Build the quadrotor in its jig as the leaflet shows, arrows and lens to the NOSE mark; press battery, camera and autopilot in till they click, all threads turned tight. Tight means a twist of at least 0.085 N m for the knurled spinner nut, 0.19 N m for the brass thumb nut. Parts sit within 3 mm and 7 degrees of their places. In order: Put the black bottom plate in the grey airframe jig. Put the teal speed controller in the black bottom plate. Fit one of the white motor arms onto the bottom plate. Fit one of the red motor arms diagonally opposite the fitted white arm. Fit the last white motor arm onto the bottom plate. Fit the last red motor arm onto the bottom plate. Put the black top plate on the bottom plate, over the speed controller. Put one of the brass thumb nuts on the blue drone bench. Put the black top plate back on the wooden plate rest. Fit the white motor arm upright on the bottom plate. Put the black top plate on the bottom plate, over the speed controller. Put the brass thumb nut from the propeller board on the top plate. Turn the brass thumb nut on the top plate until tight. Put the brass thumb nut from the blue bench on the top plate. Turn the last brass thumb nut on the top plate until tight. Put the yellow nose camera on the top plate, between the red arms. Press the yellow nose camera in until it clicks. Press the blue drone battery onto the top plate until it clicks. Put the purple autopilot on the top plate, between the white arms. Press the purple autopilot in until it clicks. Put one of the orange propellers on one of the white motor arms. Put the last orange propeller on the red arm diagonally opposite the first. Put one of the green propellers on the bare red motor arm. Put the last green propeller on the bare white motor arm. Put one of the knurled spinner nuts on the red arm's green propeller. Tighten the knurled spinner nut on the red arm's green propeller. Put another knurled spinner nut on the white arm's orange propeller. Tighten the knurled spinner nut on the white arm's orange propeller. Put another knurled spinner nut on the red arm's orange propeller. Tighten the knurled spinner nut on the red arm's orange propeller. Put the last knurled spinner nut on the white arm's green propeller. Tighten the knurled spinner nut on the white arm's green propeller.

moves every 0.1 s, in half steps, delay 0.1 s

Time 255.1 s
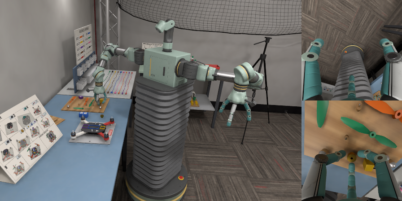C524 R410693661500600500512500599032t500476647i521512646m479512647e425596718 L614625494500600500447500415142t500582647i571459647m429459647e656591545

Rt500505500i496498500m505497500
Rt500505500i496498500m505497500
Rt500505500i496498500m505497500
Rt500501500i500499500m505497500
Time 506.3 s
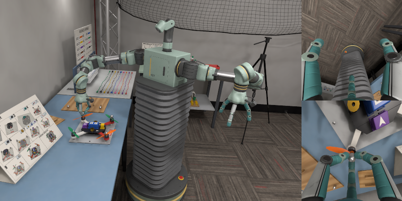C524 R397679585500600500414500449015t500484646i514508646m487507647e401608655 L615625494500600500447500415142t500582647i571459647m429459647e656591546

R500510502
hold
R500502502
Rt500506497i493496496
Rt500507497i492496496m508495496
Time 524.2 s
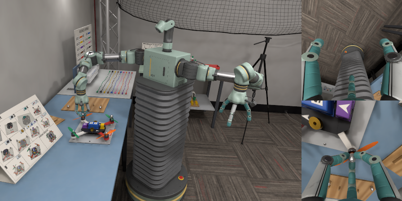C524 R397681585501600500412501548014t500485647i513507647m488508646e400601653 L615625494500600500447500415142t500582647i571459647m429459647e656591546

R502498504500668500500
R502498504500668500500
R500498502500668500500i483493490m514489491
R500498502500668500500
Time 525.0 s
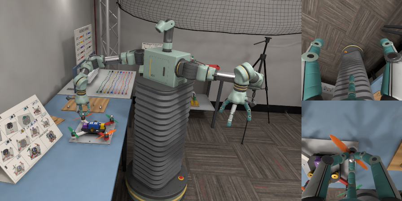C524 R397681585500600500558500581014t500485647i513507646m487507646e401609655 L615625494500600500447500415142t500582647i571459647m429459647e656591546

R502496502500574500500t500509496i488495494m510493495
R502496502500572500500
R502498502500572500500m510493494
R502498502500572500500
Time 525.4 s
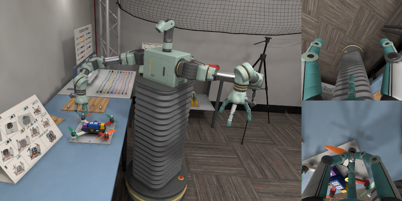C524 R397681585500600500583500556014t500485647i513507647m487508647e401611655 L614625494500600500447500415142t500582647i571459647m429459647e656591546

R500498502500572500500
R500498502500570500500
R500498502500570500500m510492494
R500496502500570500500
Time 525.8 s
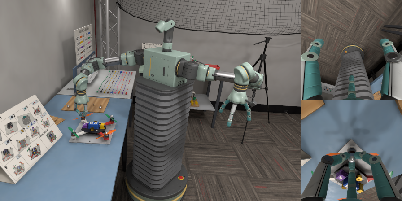C524 R397681585500600500599500516014t500485647i513507647m487508647e402613655 L615625494500600500447500415142t500582647i571459647m429459647e656591546

R500498502500572500500i487496494
R500498502500572500500i486497494m509490494
R500496502500572500500t500510495i485498493m509489493
R500496502500572500500t500511494i483498492m510487492
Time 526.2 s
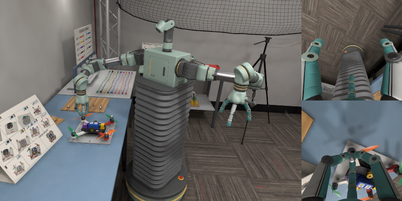C524 R397681585500600500597500478014t500486647i514505647m488510646e403615655 L615625494500600500447500415142t500582647i571459647m429459647e656591546

R500496500500564500500t500512494i481498491m512486491
R500496500500550500500i480498490m512485491
R502496500500536502500m511484491
R500498502500494500500i480499491m511483491
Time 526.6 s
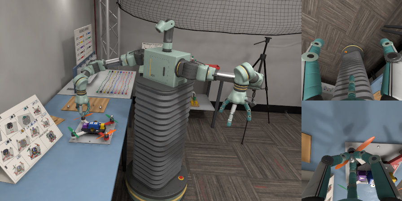C524 R397681585500600501585500448013t500486646i514504646m489510646e403617655 L614625494500600500447500415142t500582647i571459647m429459647e656591546

hold
Rt501512494i479500491
hold
hold
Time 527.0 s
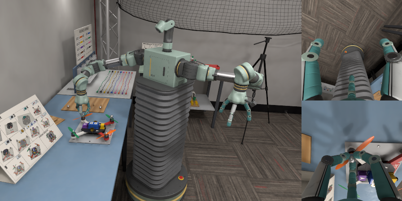C524 R397681585500600501587500451013t500486646i513505646m488509646e403617655 L615625494500600500447500415142t500582647i571459647m429459647e656591546

Rt501509495i486496493m511490493
Rt500503499i494500498m503495498
Rt500499500i501500500m499500500
Rt500498500i502502500m498501500
Rt500497500i502502500m497501500
Rt500496500i503503500m496501500
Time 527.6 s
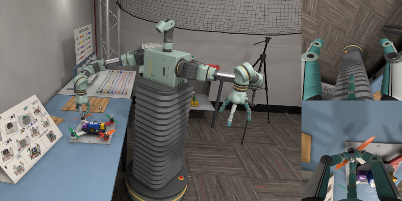C524 R397681585500600501588500452018t500484647i516505647m486511647e403617655 L615625494500600500447500415142t500582647i571459647m429459647e656591546

Rt500495500i504505500m495501500
Rt500496500i503504500m496500500
Ri501503500
hold
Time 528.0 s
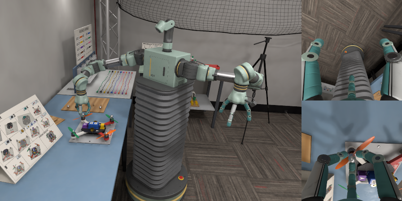C524 R397681585500600501588500452028t500478647i519511647m481511647e403617655 L615625494500600500447500415142t500582647i571459647m429459647e656591546

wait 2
R502496504
R502484504
R502470504t500498500i501501500m499500500
R502456506500496500500
R504450514500490500500
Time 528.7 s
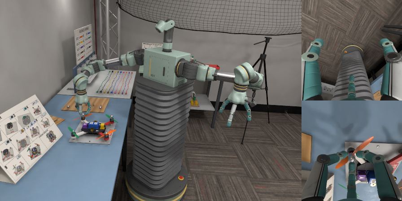C524 R397679585500600501588500452028t500478647i519511647m481511647e403616655 L615625494500600500447500415142t500582647i571459647m429459647e656591546

R510454532500474500500
R515462556500454500500
R525476586500428498500
R533486610498406498500
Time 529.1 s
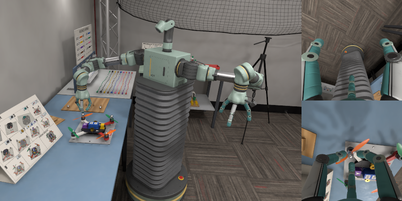C524 R399672590500600501594501466030t500476647i520512647m480511647e402610662 L615625494500600500447500415142t500582647i571459647m429459647e656591546

R539498628498390498500
R542506638498380498500
R544514643500376500500
R544522643500374500500
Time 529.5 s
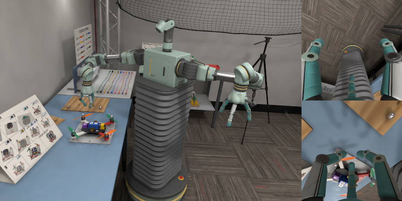C524 R404672607500600500599500514030t500476647i520512647m480511647e403607677 L615625494500600500447500415142t500582647i571459647m429459647e656591546

R544528641500376500500
R542534636500380498500
R541540624500392498500
R533544604500408498500
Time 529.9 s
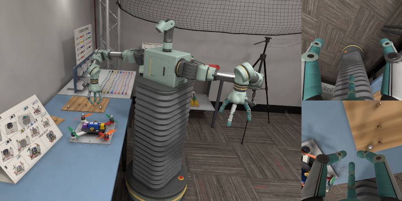C524 R410676628500600500569500572030t500476647i520512647m480511647e410601697 L615625494500600500447500415142t500582647i571459647m429459647e656591545

R525548576500432500500
R515548548500456500500
R508538526
R504524512
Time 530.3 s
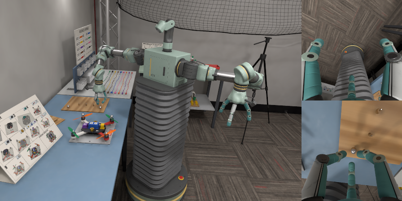C524 R415684643500600500531500595030t500476647i520512647m480511647e416598707 L615625494500600500447500415142t500582647i571459647m429459647e656591545

hold
hold
R502500502
hold
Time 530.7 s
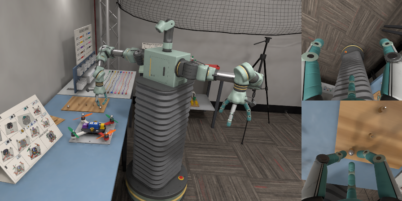C524 R415686643500600500529500596030t500476647i520512647m480511647e416598707 L614625494500600500447500415142t500582647i571459647m429459647e656591545

hold
R500504500500488500500
R500508500500476500500
R502514500500470500500
R502518502500470502500
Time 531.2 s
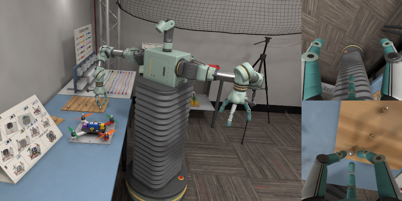C524 R415687643500600500522500597030t500476647i520512647m480511647e416599707 L614625494500600500447500415142t500582647i571459647m429459647e656591545

R502528502
R502538502500488500500
R500534502
R500524502
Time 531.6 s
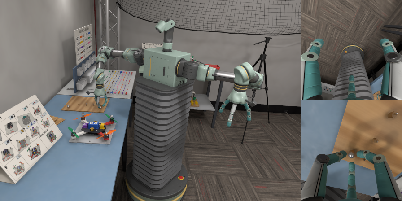C524 R415692643500600500512500599030t500476647i520512647m480511647e415601705 L615625494500600500447500415142t500582647i571459647m429459647e656591545

R500510502
hold
hold
Rt500505500i496498500m504498500
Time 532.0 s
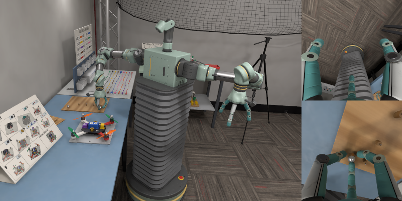C524 R415694643500600500511500599030t500476647i520512647m480511647e415602705 L614625494500600500447500415142t500582647i571459647m429459647e656591545

Ri495497500m505497500
Rt500505500
Rt500505500i495497500m505497500
Rt500505500i495497500m505497500
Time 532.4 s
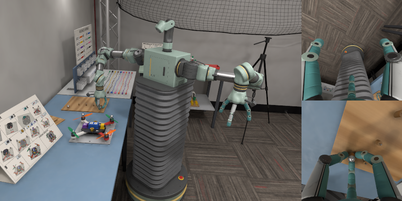C524 R415694643500600500511500599020t500482647i516509647m485509647e415602705 L614625494500600500447500415142t500582647i571459647m429459647e656591545

Rt500505500i495497500m505497500
Rt500502499i497498498m503498498
Rt500505497i493496495m507496495
Rt500509495i489493493m511494493
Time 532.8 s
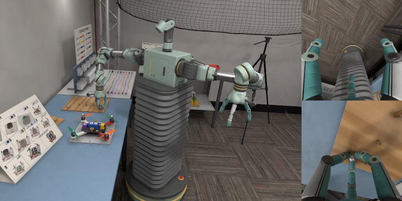C524 R415694643500600500511500599016t500484647i514508647m487507647e415602705 L615625494500600500447500415142t500582647i571459647m429459647e656591545

Ri488493493m512494493
Ri489494494m511494494
hold
hold
hold
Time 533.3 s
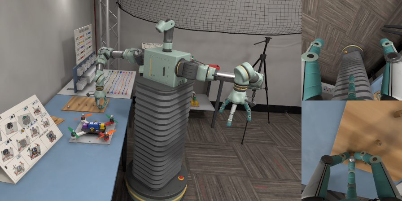C524 R415694643500600500511500599014t500485646i513508646m487507646e415602705 L614625494500600500447500415142t500582647i571459647m429459647e656591545

R500484500
R502472498500498500500
R506460484500488502500
R512456464500474502500
R519452432498454500500
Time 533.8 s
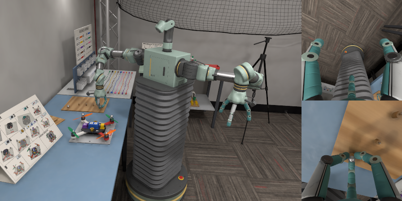C524 R415692643500600500510500599014t500485646i513508646m487507646e415601705 L614625494500600500447500415142t500582647i571459647m429459647e656591545

R529452404500434500500e459520424
R535454376500416500500e447528391
R542456360500404500500
R544458352500398500500
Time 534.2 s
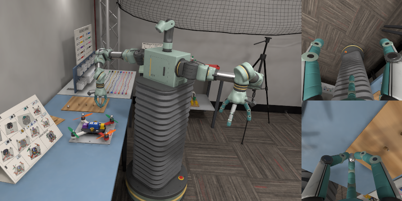C524 R420684627500600500474500597014t500485646i513508646m487507646e408605691 L614625494500600500447500415142t500582647i571459647m429459647e656591545

R546462349500396500500
R546464347500394500500
R546468347500394500500
R546470347500394500500
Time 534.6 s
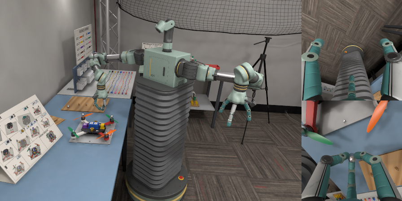C524 R427678604500600500427500568014t500485646i513508646m487507646e401607664 L614625494500600500447500415142t500582647i571459647m429459647e656591545

R546472347498394500500
R548474347498394500500
R546476345498392500500
R546478347498392500500
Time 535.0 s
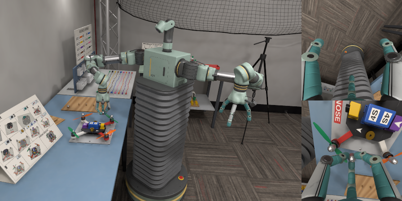C524 R434674579500600500402500518014t500485646i513508646m487507646e402603637 L615625494500600500447500415142t500582647i571459647m429459647e656591546

R546480345498392500500
R546486347498392500500
R546490349498396500500
R542498364498404500500
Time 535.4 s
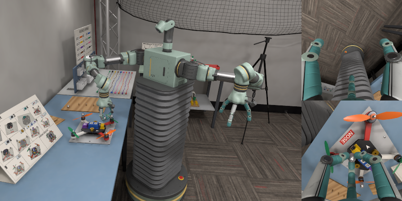C524 R440672558500600500405500467014t500485646i513508646m487507646e408599619 L615625494500600500447500415142t500582647i571459647m429459647e656591546

R535504382498418500500
R525514416498438500500
R517522446498460500500
R508522474500478500500
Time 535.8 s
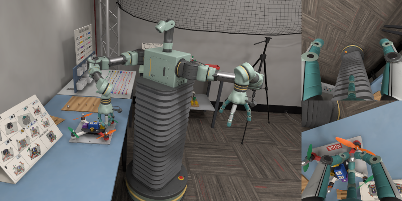C524 R446673536500600500433500426014t500485646i513508646m487507646e419597599 L615625494500600500447500415142t500582647i571459647m429459647e656591546

R504518490
hold
hold
hold
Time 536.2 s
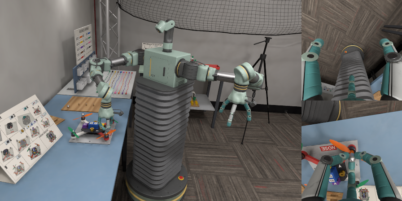C524 R447676534500600501438501422014t500485646i513508646m487507646e421599597 L615625494500600500447500415142t500582647i571459647m429459647e656591546

hold
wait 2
Rm511495495
R498496506
hold
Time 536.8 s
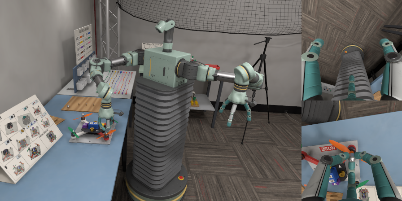C524 R447676534500600500438500422014t500485646i513508646m487507646e421599597 L615625494500600500447500415142t500582647i571459647m429459647e656591546

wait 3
R498498504
R496502504
R494504506
hold
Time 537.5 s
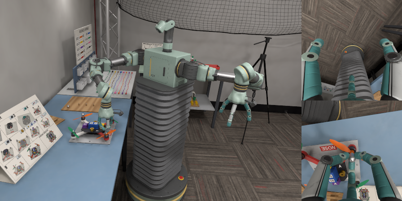C524 R447676534500600500438500422014t500485646i513508646m487507646e421599598 L615625494500600500447500415142t500582647i571459647m429459647e656591546

R496504504
R498506504
R500510504
R500512504
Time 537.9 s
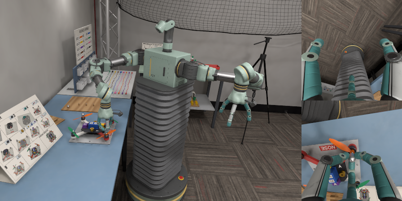C524 R446678535500600500438500422014t500485646i513508646m487507646e420600598 L615625494500600500447500415142t500582647i571459647m429459647e656591546

R500512502
R500512502
R500496502
hold
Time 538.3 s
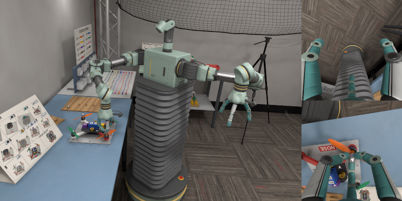C524 R446679535500600500438500422014t500485646i513507646m487507646e421600598 L615625494500600500447500415142t500582647i571459647m429459647e656591546

hold
hold
hold
hold
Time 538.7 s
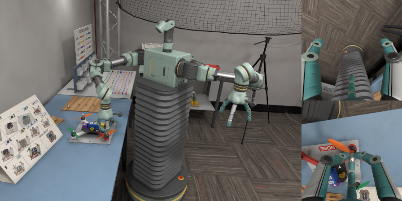C524 R446678535500600500438501422014t500485646i513508646m487507647e421600598 L614625494500600500447500415142t500582647i571459647m429459647e656591546

hold
R502498502
R504500500
R504504500
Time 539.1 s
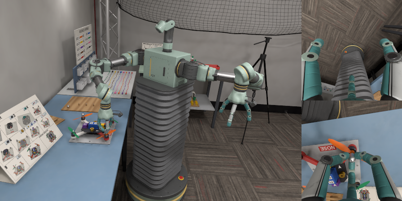C524 R446678535500600500438500422014t500485646i513508646m487508647e421600598 L615625494500600500447500415142t500582647i571459647m429459647e656591546

R502508502
R500510502
R500510504
hold
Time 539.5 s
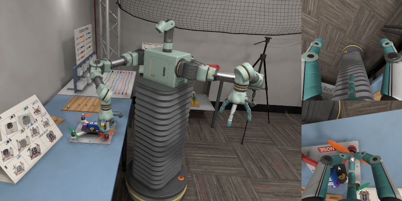C524 R446680534500600500438500422014t500485646i513508646m487508647e421601597 L615625494500600500447500415142t500582647i571459647m429459647e656591546

Ri490495496m512494494
hold
hold
R500500502500550500500
R500500502500600500500
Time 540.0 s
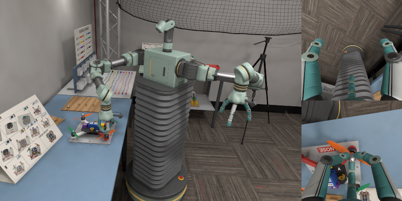C524 R446680534500600500435500424014t500485646i513508647m487508647e421601597 L615625494500600500447500415142t500582647i571459647m429459647e656591546

R500500502500644502500
R500500502500662502500e504534502
R500500502500666502500
R500500502500668500500
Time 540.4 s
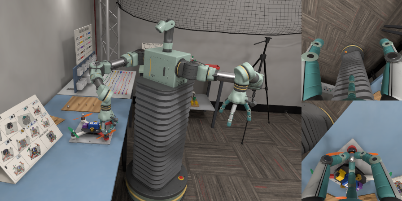C524 R446680534499600501400500492014t500485646i513507647m487508647e421606598 L615625494500600500447500415142t500582647i571459647m429459647e656591546

R500500502500670500500e506546506
R498500502500670500500
R498500502500670502500t500508496i488496494m510493494
R498500502500670502500
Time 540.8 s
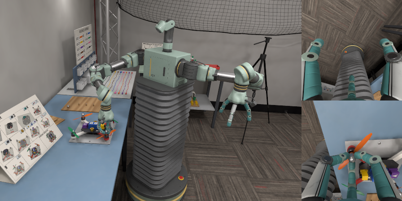C524 R446680534500600501431499573014t500485646i513507647m487508647e422612599 L615625494500600500447500415142t500582647i571459647m429459647e656591546

R498500504500670502500
R500500504500668502500
R500500504500668500500e514548504
R500500504500668500500
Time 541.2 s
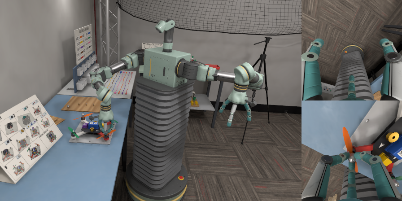C524 R446680534500600501514499599014t500485646i513508646m487508646e423617600 L615625494500600500447500415142t500582647i571459647m429459647e656591546

R500500504500668500500
R500500504502668500500
R500500504502668500500e522548500
R500500504502668500500
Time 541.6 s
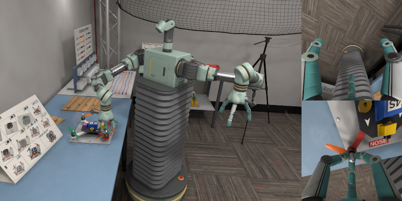C524 R446680534501600501586499551014t500485646i513508646m487508646e425625601 L615625494500600500447500415142t500582647i571459647m429459647e656591546

R500500504500664502500
R502500504500660502500t500507497i491496496m510494495e518532500
R502500504500658502500t500503499i496498498m504497498
R502500504500654500500t500499500i501500500m499500500e508510498
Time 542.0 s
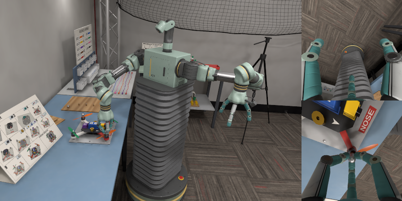C524 R446680534500600500594500467015t500485646i513508647m487508646e427631602 L615625494500600500447500415142t500582647i571459647m429459647e656591546

R502498502500584500500t500498500i501501500m498501500e490476496
R500498502500488500500t500497500i502502500m497501500e470430492
R498494502500402500500t500496500i503503500m497502500e464406488
R498492504500356500500t500494500i505503500m495503500
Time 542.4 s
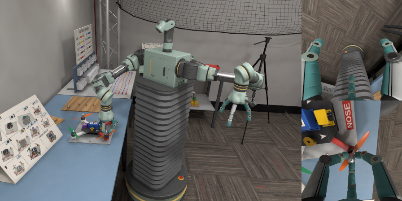C524 R446681534500600500586500450021t500481646i516509647m484509647e425624601 L615625494500600500447500415142t500582647i571459647m429459647e656591546

R498492504500340498500
R500494504500334498500
R500496502500334498500
R500496502500334498500
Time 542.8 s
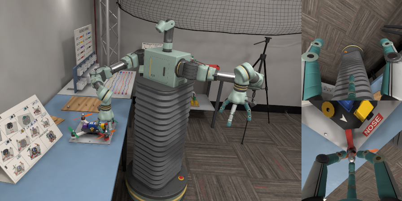C524 R446680534500600501594499533030t500477646i520511647m480512647e422614600 L615625494500600500447500415142t500582647i571459647m429459647e656591546

R500496502498334500500
R500496504498332500500
R500498504500332500500
R500498504500332500500
